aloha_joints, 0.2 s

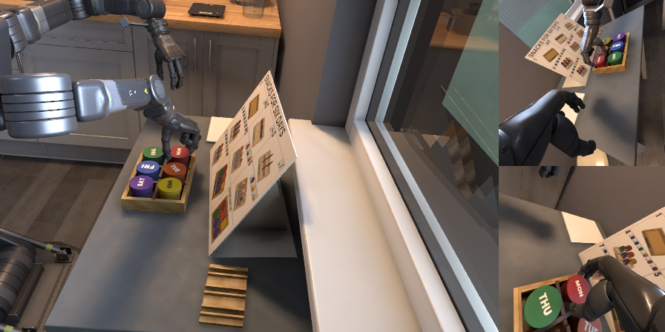R joints 114 19 -113 96 77 -43 45, 539 29 64, -3 -3 -100, 75 66 -4, 50, tips 15 14 124, 24 79 125, 7 78 125, -10 43 56, -22 42 51. L joints 110 77 -93 107 107 -61 -22, 480 312 143, 0 0 -100, -64 77 -1, 64, tips 15 -7 124, 24 -86 125, 6 -86 125, -10 -40 66, -21 -39 59. Torso joints 178. Base. Camera 631 -865 641, 9 82 -56, 100 -5 8
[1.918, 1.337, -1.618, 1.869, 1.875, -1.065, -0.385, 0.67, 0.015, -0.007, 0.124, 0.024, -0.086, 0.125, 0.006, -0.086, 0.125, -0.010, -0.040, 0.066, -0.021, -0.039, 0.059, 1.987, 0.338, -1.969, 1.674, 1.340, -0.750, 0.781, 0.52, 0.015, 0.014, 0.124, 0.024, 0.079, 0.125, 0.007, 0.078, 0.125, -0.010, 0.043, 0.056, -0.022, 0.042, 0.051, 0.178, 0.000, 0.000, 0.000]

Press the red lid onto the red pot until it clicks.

[1.918, 1.337, -1.618, 1.869, 1.874, -1.065, -0.384, 0.67, 0.015, -0.007, 0.124, 0.024, -0.086, 0.125, 0.006, -0.086, 0.125, -0.010, -0.040, 0.066, -0.022, -0.039, 0.059, 1.979, 0.332, -1.971, 1.665, 1.336, -0.748, 0.780, 0.37, 0.017, 0.028, 0.122, 0.022, 0.072, 0.124, 0.006, 0.071, 0.124, -0.010, 0.043, 0.056, -0.022, 0.042, 0.052, 0.178, 0.000, 0.000, 0.000]
